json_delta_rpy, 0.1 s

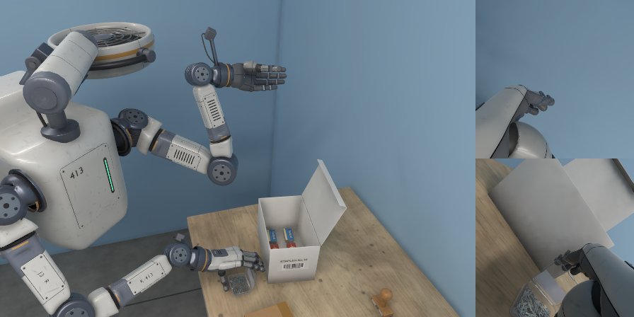R 414 166 39, 43 16 -89, 50 78 38, 96, tips 15 -9 124, 21 104 125, 4 103 125, -12 104 122, -28 102 103. L 368 453 544, 95 31 8, 26 -88 40, 96, tips 15 12 123, 21 -106 124, 4 -106 125, -13 -107 122, -28 -104 102. Camera 733 -409 891, -41 72 -56, 87 50 0

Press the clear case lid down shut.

{}
